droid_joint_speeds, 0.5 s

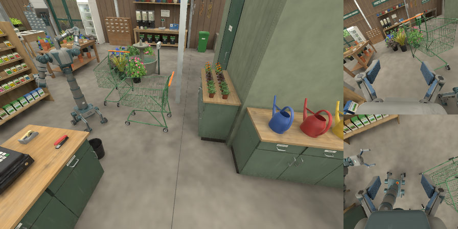R joints -25 143 63 141 -72 65 -92, 324 -111 1280, 45 4 -89, 10 -100 1, 96. L joints 0 24 -8 102 106 -64 78, 420 103 996, 25 -96 -7, -90 -21 -38, 96. Torso joints 486. Base. Camera -2496 950 1985, 41 -67 -62, -84 -54 3

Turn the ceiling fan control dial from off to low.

[0.00, 0.00, 0.00, 0.00, 0.00, 0.00, 0.00, 0.00, 0.00, 0.00, 0.00, 0.00, 0.00, 0.00, 0.00, 0.00, 0.000, 0.186, -0.022, -0.098]
